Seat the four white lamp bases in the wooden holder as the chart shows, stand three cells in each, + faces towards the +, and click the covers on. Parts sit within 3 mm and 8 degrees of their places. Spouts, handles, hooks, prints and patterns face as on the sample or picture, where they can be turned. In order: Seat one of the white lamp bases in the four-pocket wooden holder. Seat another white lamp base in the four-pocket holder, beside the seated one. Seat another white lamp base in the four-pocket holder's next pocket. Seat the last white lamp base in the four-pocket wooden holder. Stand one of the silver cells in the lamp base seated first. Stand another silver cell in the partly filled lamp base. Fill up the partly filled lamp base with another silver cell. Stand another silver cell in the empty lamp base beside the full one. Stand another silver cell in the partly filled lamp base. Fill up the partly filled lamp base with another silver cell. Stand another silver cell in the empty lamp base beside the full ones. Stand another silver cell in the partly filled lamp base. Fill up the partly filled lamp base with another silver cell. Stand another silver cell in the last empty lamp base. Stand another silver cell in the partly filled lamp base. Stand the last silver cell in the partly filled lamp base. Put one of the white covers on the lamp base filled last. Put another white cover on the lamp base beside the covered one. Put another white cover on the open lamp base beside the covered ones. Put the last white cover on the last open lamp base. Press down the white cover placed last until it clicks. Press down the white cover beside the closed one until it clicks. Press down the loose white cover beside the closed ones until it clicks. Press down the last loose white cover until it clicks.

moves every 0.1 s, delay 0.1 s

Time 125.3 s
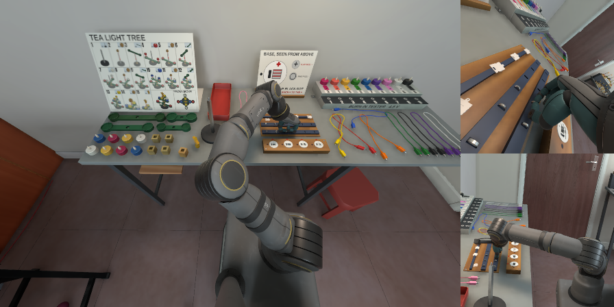C556 R557619355504600500600496495000t515532590i516544591m506537558e495573283

hold
hold
Rm500500498e504495498
Re508489497
R501499500e511485495
R501496500m500501499e510487496
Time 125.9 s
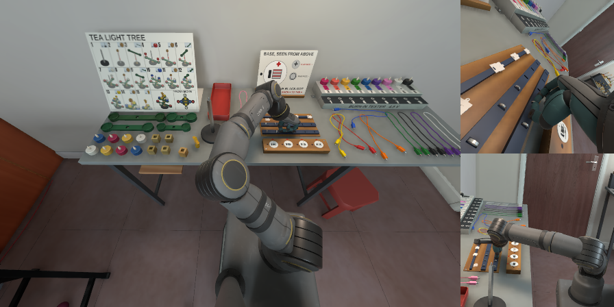C556 R557619355504600500600496495000t515532590i516544591m506537554e495571283

R501492500500499500500
R501486499500495500500
R501481496500489500500
R502483492501479500500
R503487488501469499500
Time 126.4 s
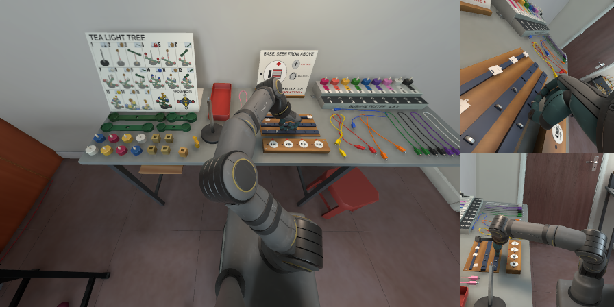C556 R557616355504600500600496500000t515532590i516544591m506538553e499567280

R503494485501462499500
R503498484501459499500
R503501484501458499500
R503502484501458498500
R503502483501458498500
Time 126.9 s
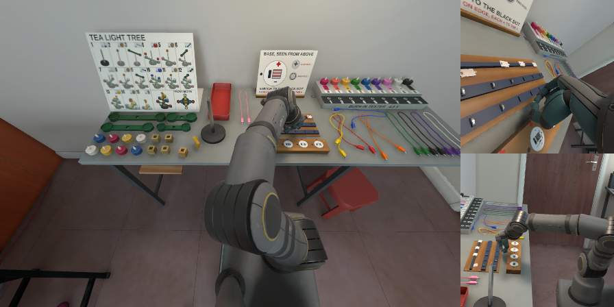C556 R557612350504600504589494546000t515532590i516544591m506538553e505557261

R503502483501458498500
R503502484500457499500
R503502484500458499500
R504502485501458499500
R504502485501461499500
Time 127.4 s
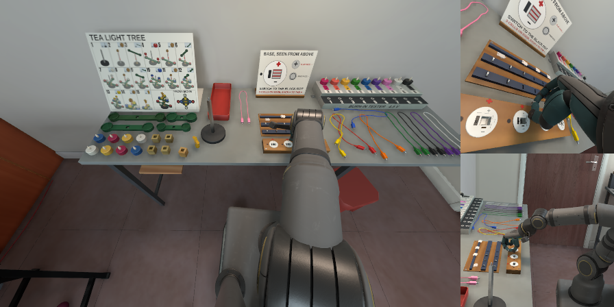C556 R558612343503600507549492587000t515532590i516544591m506538553e520551244

R503502488501468499500
R502501492500476499500
R502500496500486499500
hold
R501500499500497500500
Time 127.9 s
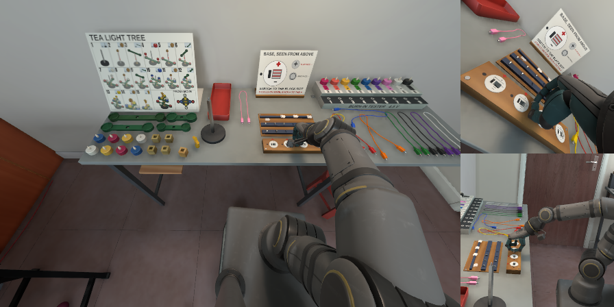C556 R559613339501600509510491599000t515532590i516544591m506538553e533550237

hold
R500500500
hold
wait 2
R500501501
R498502501
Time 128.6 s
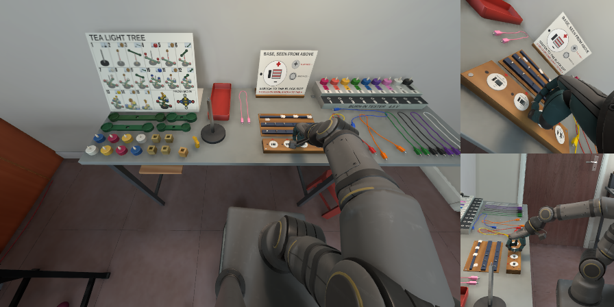C556 R559613339501600509507491599000t515532590i516544591m506538553e534550237

R496503501500499500500
R494503500
R494504500
R494505500500499500500
R494505501
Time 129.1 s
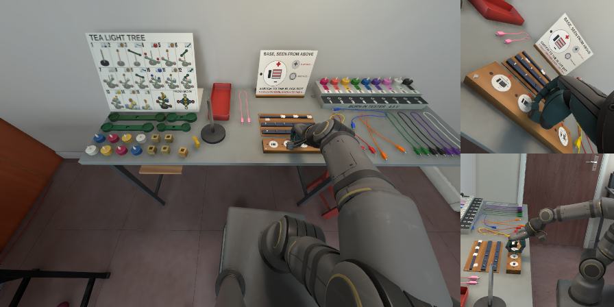C556 R557614339501600509506491599000t515532590i516544591m506538553e534550237

R495505501500499500500
R497505502
R498505502
hold
R500503502
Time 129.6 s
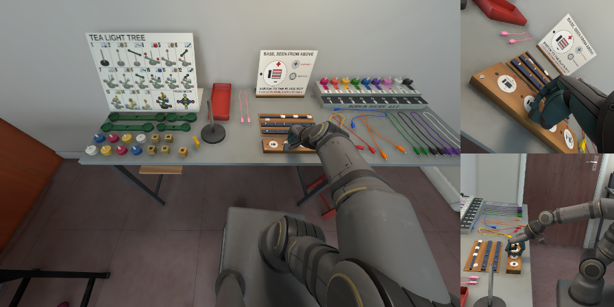C556 R555616339501600509505491599000t515532590i516544591m506538553e534550237

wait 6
R500501501
hold
hold
Rt500502499i500497499
Rt500501500i500499500
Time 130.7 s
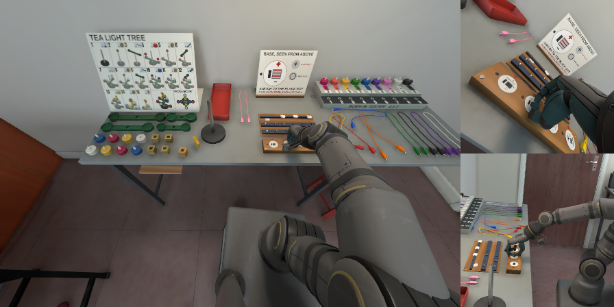C556 R555617339501600509505491599000t515532590i516544591m506538553e534550238

Rt500499500i500501500
Rt500498500i500502500
Rt500497500i500503500
Rt500497500i500503500
Rt500497500i500503500
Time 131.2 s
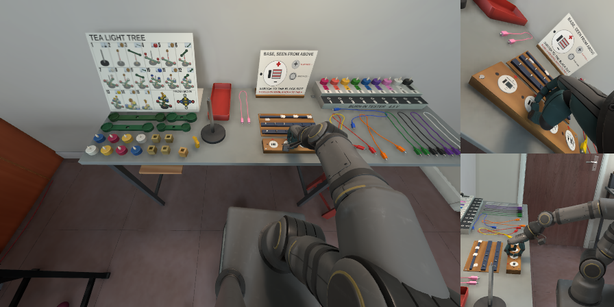C556 R555617339501600509505491599000t514531590i516546591m506538553e534550238

Rt500497501
Rt500497501
R501498500
R501495501500502500500t500496501
R501492505500507500500
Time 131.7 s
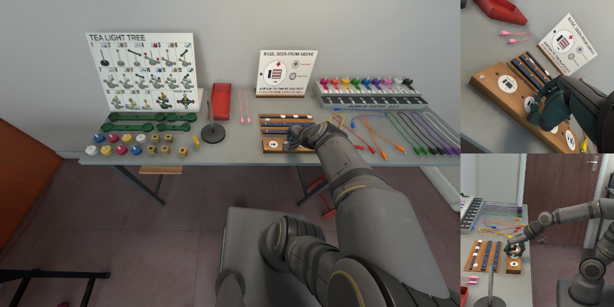C556 R555617339501600509505491599002t514528590i516549591m506538553e534550238

R501491509500515500500t500499501i499502501m500500501
R501493515500525501500t500501500m500499505e470500516
R501497519499534501500t500502500m500498506
R501500522499539501500i500501500m500499506
R501502524499541501500m499500505
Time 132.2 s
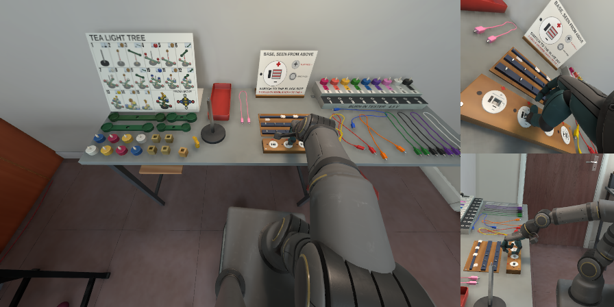C556 R556614344503600508533492594004t514527590i515551592m506536558e526550241

R500503524500542502500
R501503524500543502500m500500502e463512546
R501503524500543502500e465516550
R501503524499543501500
R501504524499543501500
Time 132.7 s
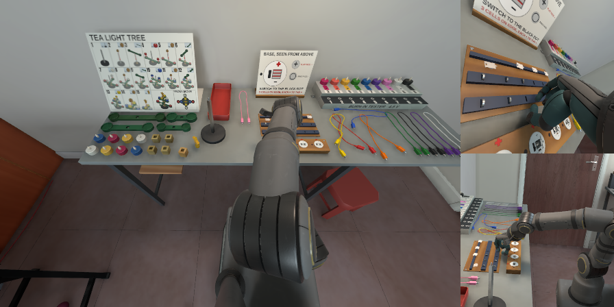C556 R556614353504600505579493561003t514528590i515551592m505536562e511553257

R502504524499543501500
R502504523499542502500m500501500
R502504521499538502500
R502504517499530502500
R502503512499521501500
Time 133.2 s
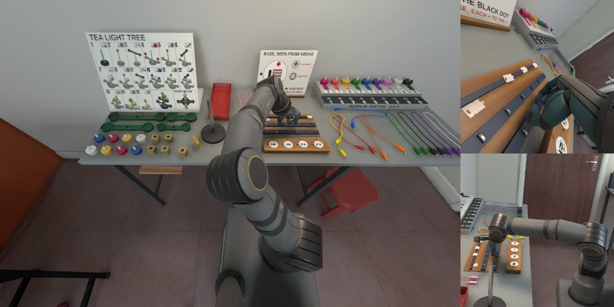C556 R556615361505600501599495510004t514528590i515551592m505537562e502563280

R502502507499512501500
hold
R501500501
hold
hold
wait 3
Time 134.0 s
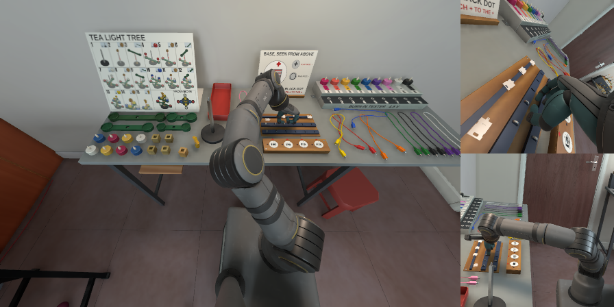C556 R557616364504600500600496496004t514528590i515551592m505537562e502568288

R501499500
hold
hold
R501499500
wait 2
R501502503
R501505505
R501507506
R500508506
R500508504
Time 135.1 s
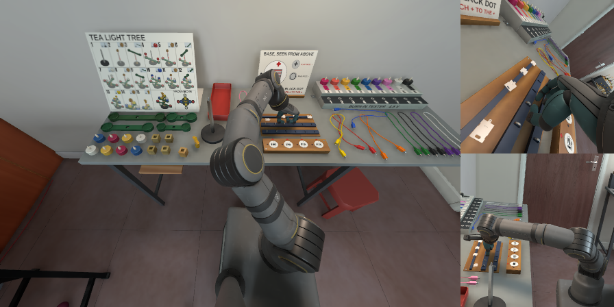C556 R557617365504600500600496496004t514528590i515551592m505537562e503569289

R500507503
R501505501
hold
hold
hold
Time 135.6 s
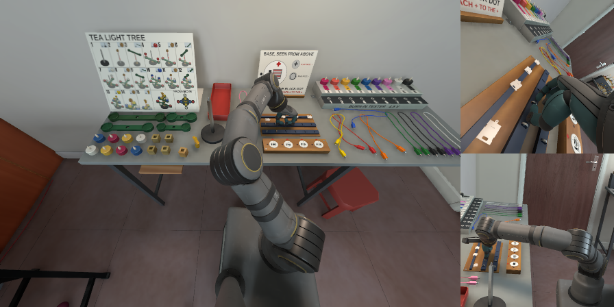C556 R557619366504600500600496496004t514528590i515551592m505537562e502570291

Rt500505500i500495500
hold
Ri500495500
Rt500503500i500495500
Rt500503500
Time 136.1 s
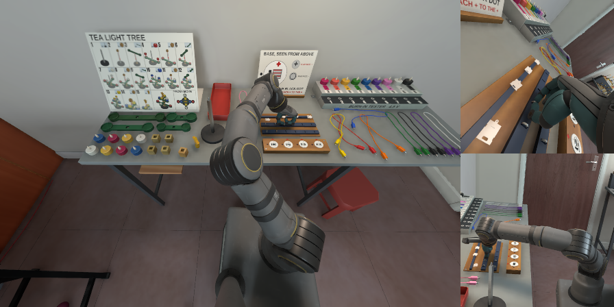C556 R557619366504600500600496496000t514532590i516546592m506537562e502570291

Rt500499499i500499499
Rt501502498i501498498m500500499
Rt501503497i501496497m500500497
Ri501497498
Rt500504498i500496498m500500497
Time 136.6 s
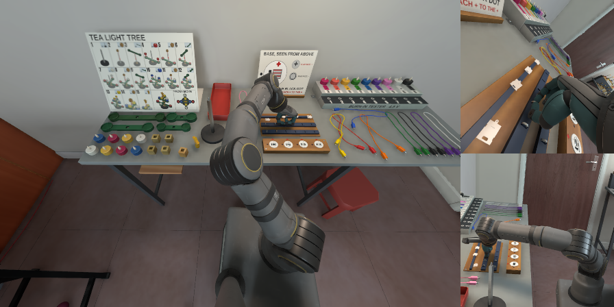C556 R557619366504600500600496496000t515533590i516545591m506537560e502570291

Rm500500497
hold
Rm500500497
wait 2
R501496500m500500498
R501492500
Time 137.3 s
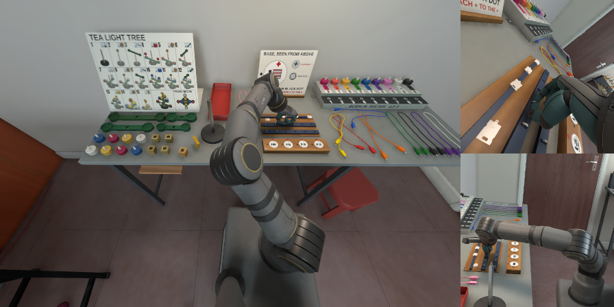C556 R557619366504600500600496496000t514533590i516545591m506537555e502570291

R501485497500496500500
R501480494501490499500
R501482487501479499500
R502488480501469499500
R503494475501462498500
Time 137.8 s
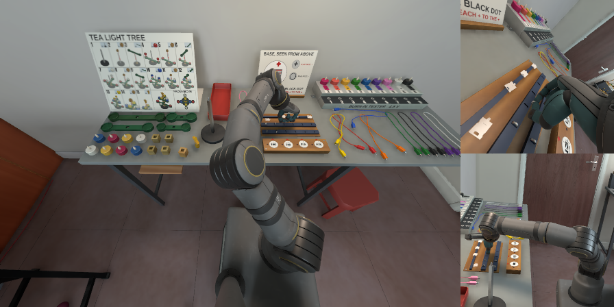C556 R557614364504600501600496505000t514533590i516545591m506537554e503566286

R503499473501459498500
R503502473501457498500
R503503473501457498500
R502504473501457499500
R502503473501457499500
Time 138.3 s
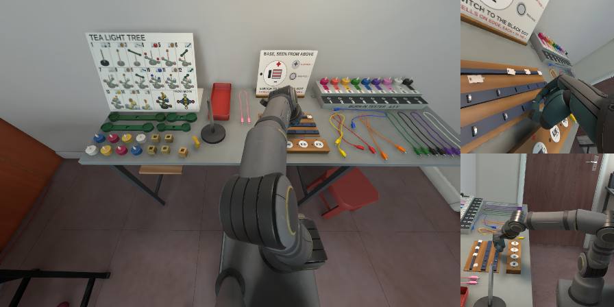C556 R558612354505600505583493556000t514533590i516545591m506537554e510554262

R503503473501457498500
R503502473501457498500
R503502474501458498500
R503501476501460498500
R503501480501467499500
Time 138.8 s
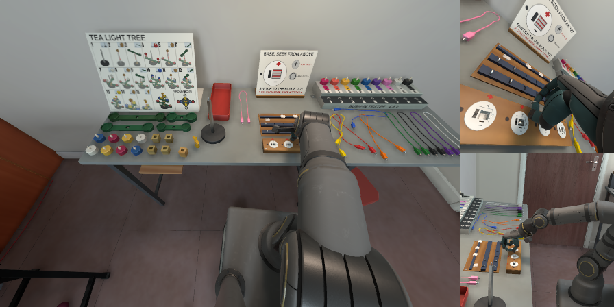C556 R558613344503599510538490592000t514533590i516545591m506537554e525550242

R502501485501475499500
R502501492500485500500
R501501496500492500500
R501500499
hold
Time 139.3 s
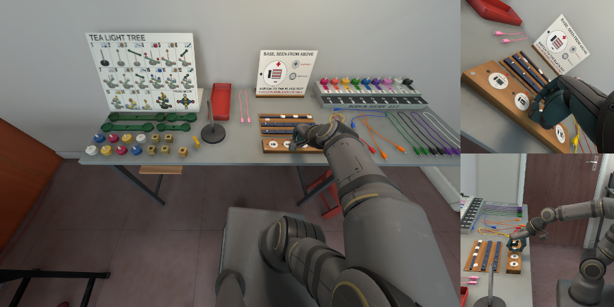C556 R559613338501599511506489599000t514533590i516545591m506537554e535550235

hold
hold
R500500501t502503499m500501499
R498501501
R496502502
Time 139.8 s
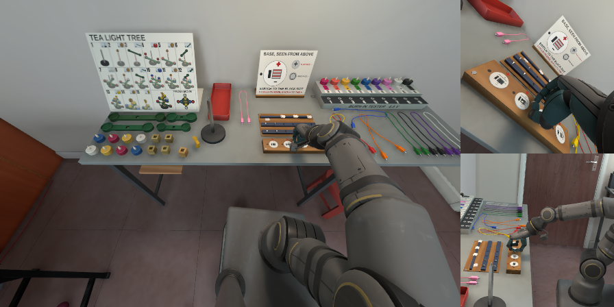C556 R559613338501599511505489599000t515532590i516544591m506538553e535550235

R495503502
R494503502
R494504502500501500500
R494504502
R495504502
